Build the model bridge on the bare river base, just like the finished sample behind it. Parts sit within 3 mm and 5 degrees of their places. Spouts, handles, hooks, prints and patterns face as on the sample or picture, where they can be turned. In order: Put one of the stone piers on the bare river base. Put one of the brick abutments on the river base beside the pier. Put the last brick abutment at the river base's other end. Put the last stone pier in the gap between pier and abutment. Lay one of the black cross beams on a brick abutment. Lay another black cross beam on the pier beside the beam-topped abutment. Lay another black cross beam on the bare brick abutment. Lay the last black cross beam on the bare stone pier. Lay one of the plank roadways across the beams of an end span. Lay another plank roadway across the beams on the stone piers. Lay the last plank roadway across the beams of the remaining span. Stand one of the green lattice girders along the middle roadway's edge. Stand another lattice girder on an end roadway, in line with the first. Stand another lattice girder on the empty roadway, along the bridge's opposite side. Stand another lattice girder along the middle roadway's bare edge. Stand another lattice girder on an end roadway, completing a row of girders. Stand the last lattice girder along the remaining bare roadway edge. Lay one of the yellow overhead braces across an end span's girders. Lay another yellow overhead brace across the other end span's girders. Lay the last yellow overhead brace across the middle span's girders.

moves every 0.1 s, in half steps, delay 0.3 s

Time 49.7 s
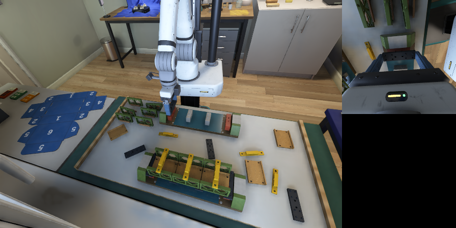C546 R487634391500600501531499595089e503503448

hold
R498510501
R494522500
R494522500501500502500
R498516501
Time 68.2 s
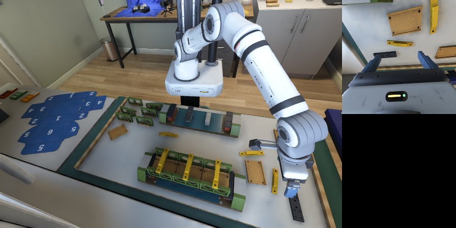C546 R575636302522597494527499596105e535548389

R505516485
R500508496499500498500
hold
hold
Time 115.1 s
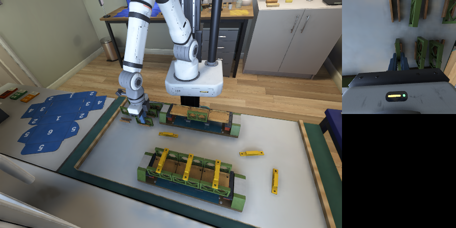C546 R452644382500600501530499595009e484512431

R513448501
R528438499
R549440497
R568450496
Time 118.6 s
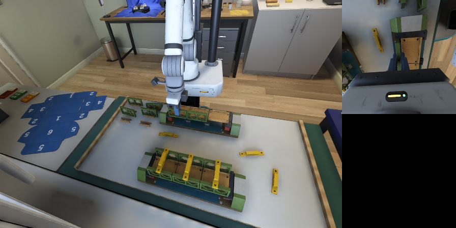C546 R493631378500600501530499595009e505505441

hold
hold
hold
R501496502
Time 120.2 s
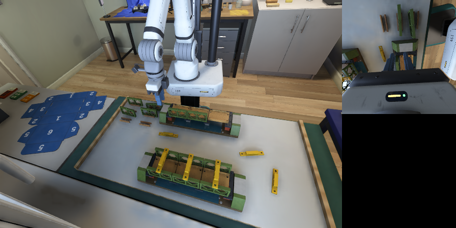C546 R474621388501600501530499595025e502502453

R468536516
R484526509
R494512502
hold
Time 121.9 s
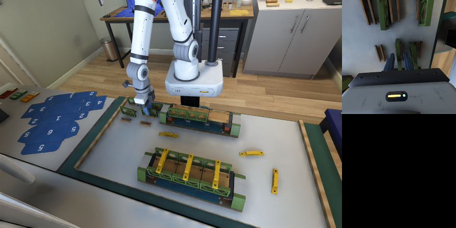C546 R457644396500600500531500595025e487508439

R500500500500500500475
hold
hold
hold
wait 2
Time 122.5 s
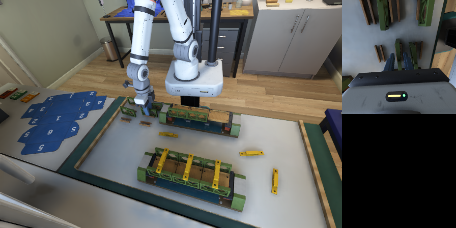C546 R457644396500600500531500595019e487508439

R500498500
R500496500
R500486500
R501472502
R504452500
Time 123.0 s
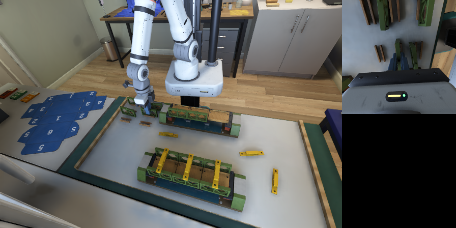C546 R457644396500600500531500595009e487508439

R514432498
R533426495
R559434491
R579452487
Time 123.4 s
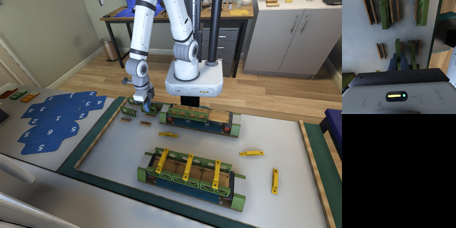C546 R458636396500600500531500595009e493505447

R591472484
R597486484
R602492484
R602492484
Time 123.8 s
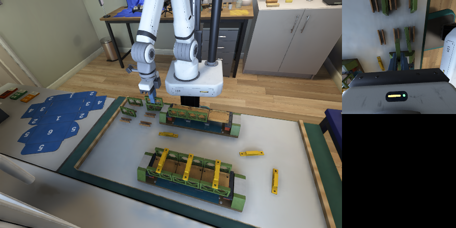C546 R469624394499600500531500595009e501502455

R600494485
R599494483
R601494482
R602494484
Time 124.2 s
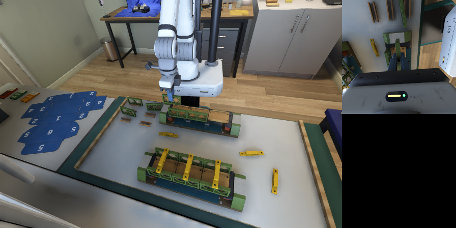C546 R490621391499600500531500595009e507501459

R602496484
R601498482
R601504482
R593512483
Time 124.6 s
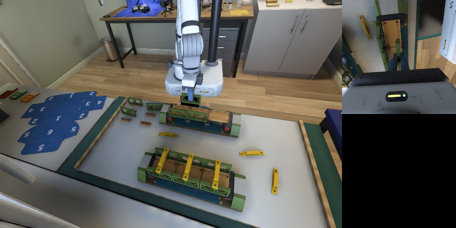C546 R512620387499600500531500595009e510501459

R581522486
R556526490
R528528495
R510520498
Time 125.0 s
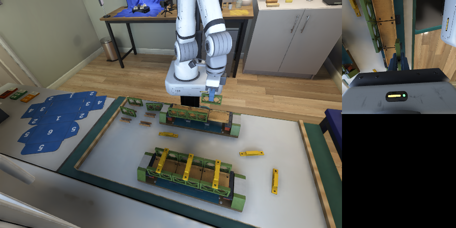C546 R533620384499600500531500595009e515502453

R502510499500498500500
hold
hold
hold
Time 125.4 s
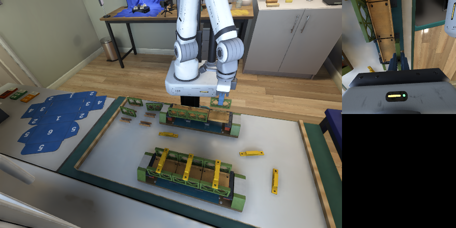C546 R541626383500600500531500595009e518503447

hold
R500512500
R499524498
R499524498
R500516500
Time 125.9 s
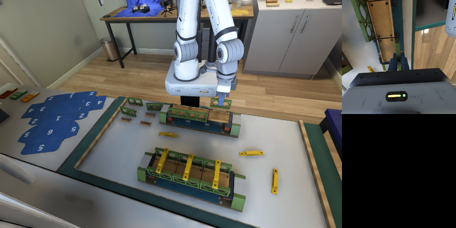C546 R541626383499600500530500595009e518503447

R501508502499502498500
hold
hold
R500504500
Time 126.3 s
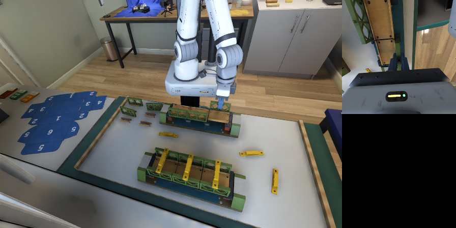C546 R541630383500600500531500595009e520504444

R500508500
hold
hold
R500502500502500499516
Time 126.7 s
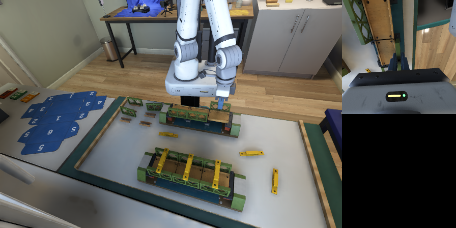C546 R541631383500600500531500595009e520505443

hold
hold
hold
hold
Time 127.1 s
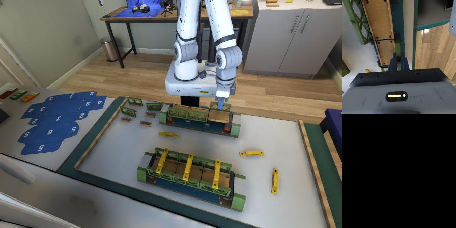C546 R541631382500600501531499595009e520505443

hold
R500496500
R500482500
R496464502
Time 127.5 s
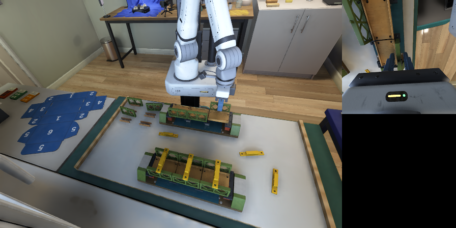C546 R541632383500600501531499595025e520505442

R482448508500498500500
R462440512500496500500
R434458519500496500500
R411484526500496500500
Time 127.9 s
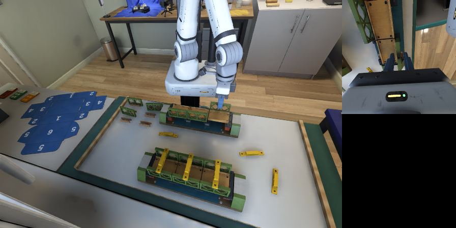C546 R540626383500600501531499595025e519504445

R402504530500494500500
R402512530499494503500
R402514530501494502500
R401514528501494502500
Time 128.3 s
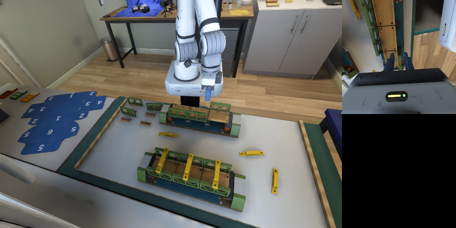C546 R522619388501600500527499596025e512501459

R399516529501494502500
R400516531501494502500
R401516528498494501500
R401518528
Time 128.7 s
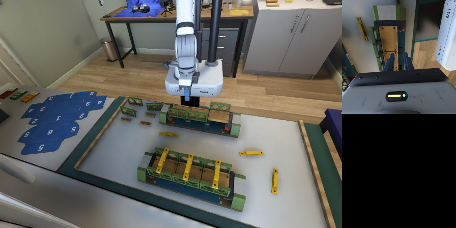C546 R501622394501600501523499597025e509501462

R401520528501496502500
R403522527501494502500
R413526525501494502500
R427528522
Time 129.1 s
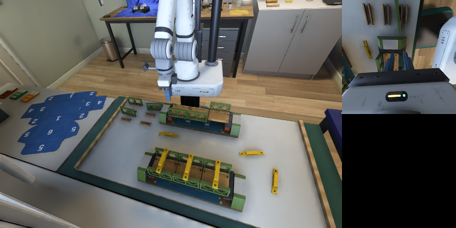C546 R479626400501600500520500598025e505501460

R453528513501498502500
R476524505
hold
R498504501
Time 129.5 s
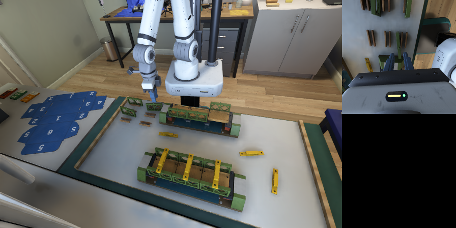C546 R465631405501600500517500599025e500502456

hold
hold
hold
R500520500
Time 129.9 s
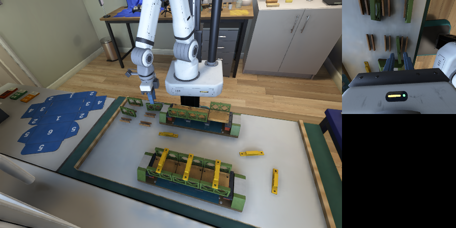C546 R463634405501600500517500599025e497503453

R499538498501498502500
R497542499
R500534500
R500524500
R500516500
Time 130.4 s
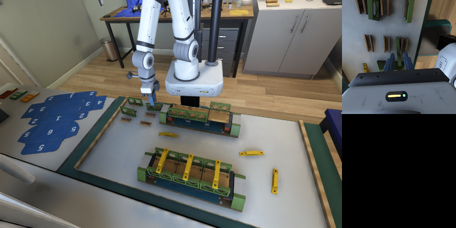C546 R463638405500600501516499599025e495504450

hold
hold
hold
R500500500500500500475
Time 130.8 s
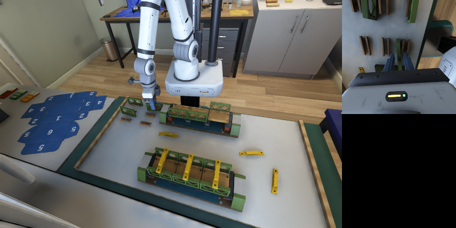C546 R463644405500600501516499599025e491506445

hold
hold
hold
hold
hold
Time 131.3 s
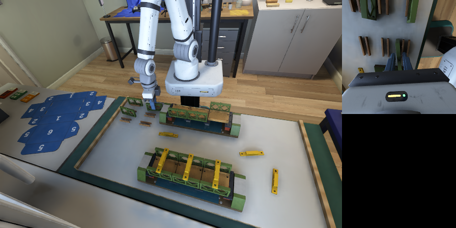C546 R463644405500600501516499599015e491506445

R500498500
R500496500
R500488500
R500474500
R502454499500502500500
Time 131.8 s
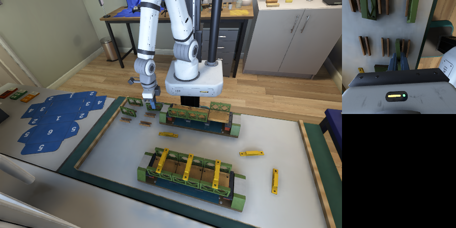C546 R463643405500600501516499599009e491505445

R508432499500504500500
R520422496500504500500
R539422490500504500500
R558436483500506500500
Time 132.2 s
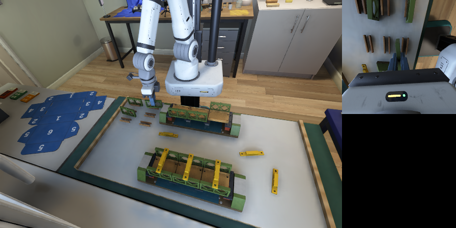C546 R463636405500600501517499599009e495504449

R577458477500506500500
R587478475499506498500
R593490474499506498500
R593496474499508498500
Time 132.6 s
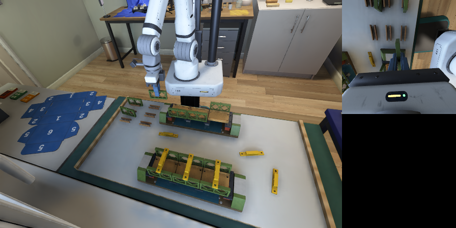C546 R476620402499600500521500598009e507500465

R595500474501508497500
R595502474501506497500
R595506474499506498500
R587514475499506498500
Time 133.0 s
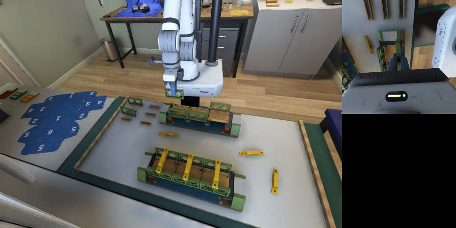C546 R496618396499600501526500596009e509500466

R573524478499504498500
R550530486
R525528492500502500500
R507520497
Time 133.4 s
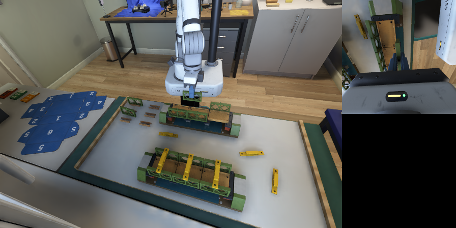C546 R514621391499600501530500595009e511501461

R502510499
hold
hold
hold
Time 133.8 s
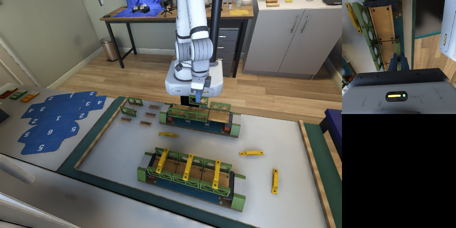C546 R518625390499600501531500595009e512501456

hold
R507508497499500498500
R515516494
R514516496
R506512500
R500512500
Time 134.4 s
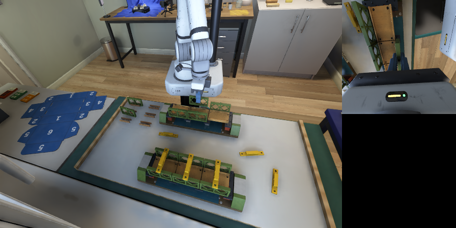C546 R519627390500600500531500595009e512502454

R498512501
R500508500
hold
hold
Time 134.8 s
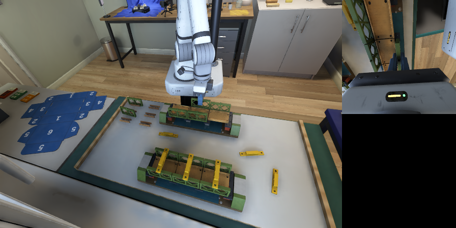C546 R520630389500600500531500595009e512502451

R500504500
R500508500
hold
hold
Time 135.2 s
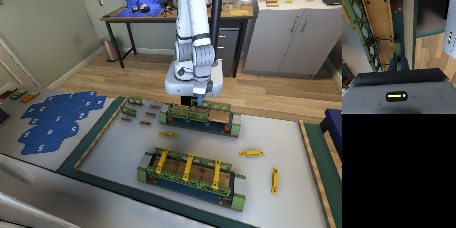C546 R520630389500600500531500595009e512502451

R500504500502500499516
hold
hold
hold
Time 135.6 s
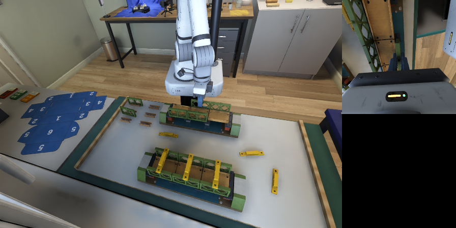C546 R520631389500600500531500595009e513502450

hold
hold
R500496500
R500482500
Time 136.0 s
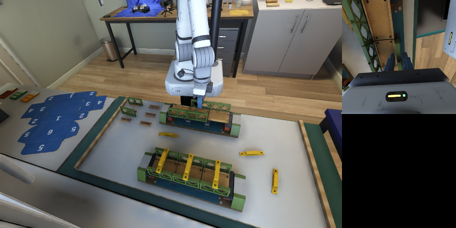C546 R520632389500600501531499595025e513503449

R496464502
R482446508
R460440514
R436452522
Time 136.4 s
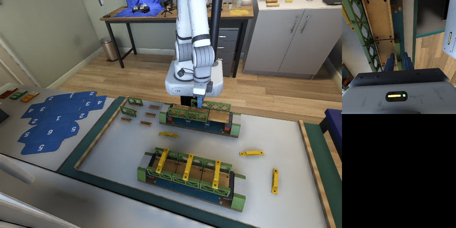C546 R520629389500600501531499595025e512502453

R417472530
R408490534
R403500533
R403508533
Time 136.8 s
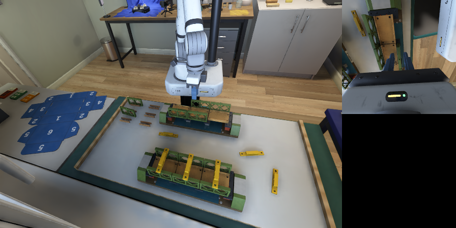C546 R509618393500600501531499595025e510500466

R403514533
R403518533499500503500
R405518533
R405518533
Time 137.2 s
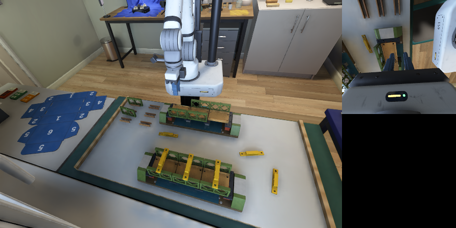C546 R489618400501600501531499595025e509500468

R403518533
R403520533
R404522535
R403524533
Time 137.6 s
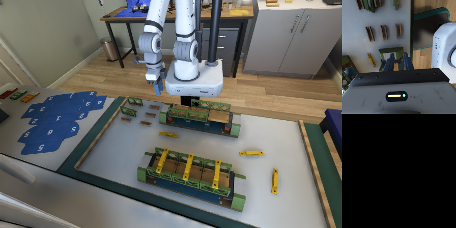C546 R468622407501600500531500595025e505501464

R407526532
R416528528
R432530524
R457528516
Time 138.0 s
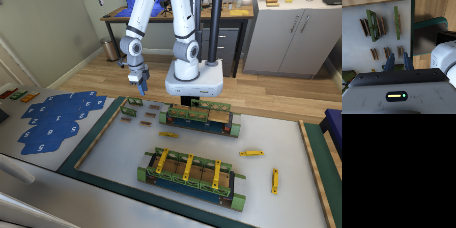C546 R448627414501600500531500595025e495502458

R480524508
R493514503
R496504502500500500500
R500500500
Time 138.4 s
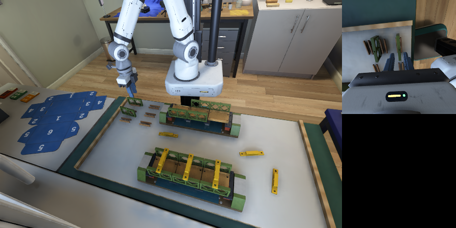C546 R436632419501600500531500595025e487504455

hold
hold
hold
R500520500
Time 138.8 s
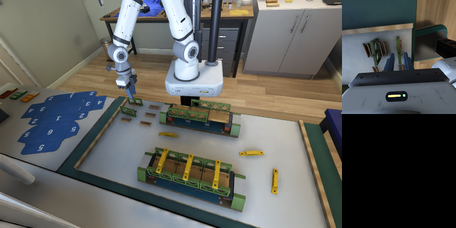C546 R435634419501600500531500595025e485505454

R500538500
R497542499
R500534500
R501524502
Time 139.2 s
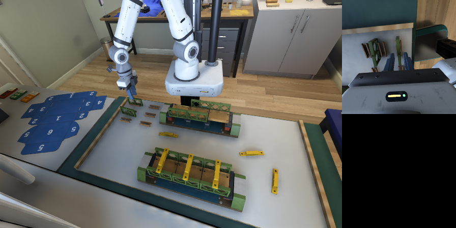C546 R435638419501600500531500595025e482506452

R500514500
R500506500
hold
hold
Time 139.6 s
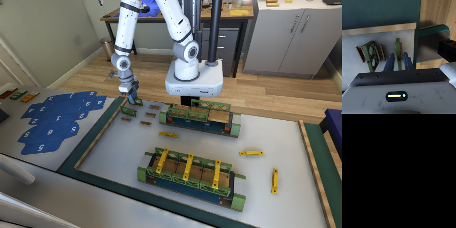C546 R435643419501600500531500595025e478508449

R500500500500500500475
hold
hold
hold
hold
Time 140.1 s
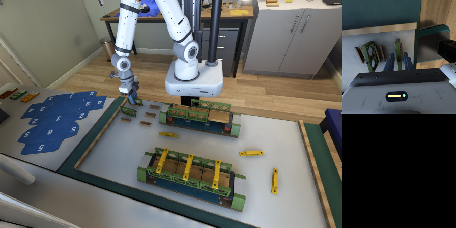C546 R435644419500600500531500595016e478508449

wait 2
R500498500
R500494500
R500480500
R502464499
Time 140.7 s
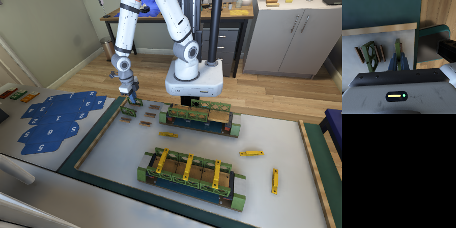C546 R435644419501600500531500595009e478508449

R512444497
R525432492
R551440481
R575458471
